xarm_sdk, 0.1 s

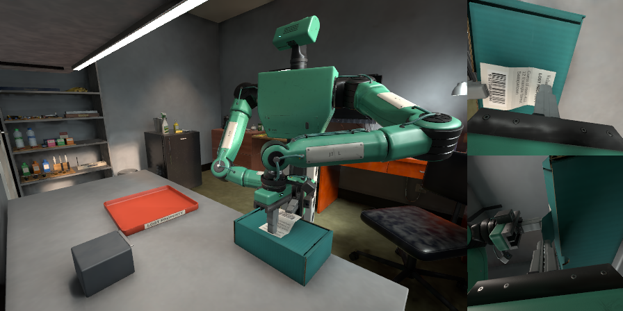R 490 103 102, 100 -2 -1, -1 0 -100, 0. L 586 82 92, 1 0 -100, 96 -27 1, 0. Base. Camera 1099 256 429, -84 -48 -23, -49 87 -2
right.set_servo_cartesian([490.1, 103.2, 102.1, -90.7, 0.2, -91.2])
right.set_gripper_position(2)
left.set_servo_cartesian([585.7, 81.9, 92.4, 179.6, 0.0, 74.3])
left.set_gripper_position(0)
base.move(0.0, 0.0, 0.0)

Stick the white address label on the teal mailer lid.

right.set_servo_cartesian([488.7, 103.9, 103.4, -90.5, -0.2, -91.2])
right.set_gripper_position(118)
left.set_servo_cartesian([585.6, 82.2, 83.7, 179.8, 0.1, 74.3])
